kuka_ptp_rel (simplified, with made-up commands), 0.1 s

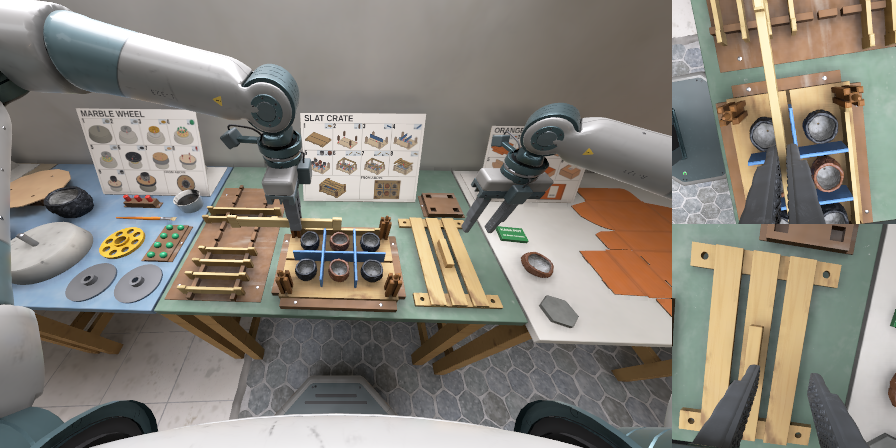R joints 89 66 -85 118 -89 94 -126, 511 -371 139, 0 0 -100, -3 -100 0, 50. L joints 115 29 -105 123 -73 77 -2, 469 89 203, 1 0 -100, 100 -3 1, 7. Torso joints 684. Base. Head 0 49. Camera 134 -1 582, 66 0 -75, 0 -100 0

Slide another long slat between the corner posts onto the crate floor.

L: PTP_REL {A1 0.08, A2 -3.08, A3 0.57, A4 0.28, A5 0.09, A6 -0.93, A7 3.25}
L: GRIP(0.0)
